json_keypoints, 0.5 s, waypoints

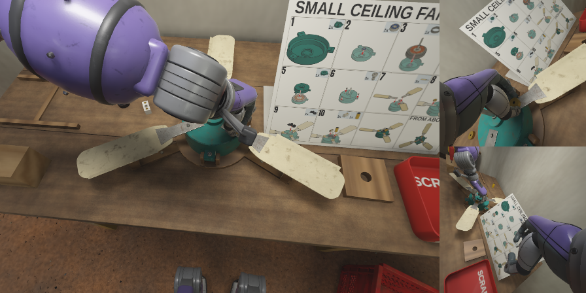R 364 -416 323, 0 -1 -100, 74 67 0, 16, tips 17 25 106, 17 69 108, 6 44 74, -10 40 66. L 417 -5 94, 0 1 -100, -88 48 0, 18, tips 16 -31 124, 24 -64 125, 6 -64 125, -10 -40 62. Base. Head 6 61. Camera 159 6 469, 48 5 -88, 10 -100 0
{"right": {"points": [363.5, -415.1, 442.6, 350.7, -427.7, 322.7, 377.2, -403.6, 322.6], "thumb": [16.7, 25.3, 106.2], "index": [17.3, 68.7, 107.9], "middle": [6.3, 43.5, 74.1], "ring": [-9.9, 40.5, 66.0]}, "left": {"points": [416.4, -5.6, 214.0, 400.3, 4.5, 94.1, 433.7, -13.7, 94.0], "thumb": [16.1, -30.8, 124.0], "index": [23.7, -63.9, 125.0], "middle": [6.3, -63.9, 124.5], "ring": [-10.0, -40.4, 62.2]}, "base": [0.0, 0.0, 0.000], "head": [0.097, 1.070]}

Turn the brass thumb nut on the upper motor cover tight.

{"right": {"points": [363.7, -415.0, 443.1, 350.8, -427.7, 323.1, 377.5, -403.5, 323.1], "thumb": [16.6, 25.3, 106.1], "index": [17.3, 68.6, 107.9], "middle": [6.3, 43.1, 73.6], "ring": [-9.9, 40.5, 66.1]}, "left": {"points": [416.8, -4.1, 214.1, 413.0, 6.8, 94.1, 421.5, -14.1, 94.1], "thumb": [15.9, -46.0, 118.9], "index": [22.7, -55.6, 122.2], "middle": [6.3, -56.5, 121.5], "ring": [-10.0, -41.4, 57.3]}, "head": [0.098, 1.069]}
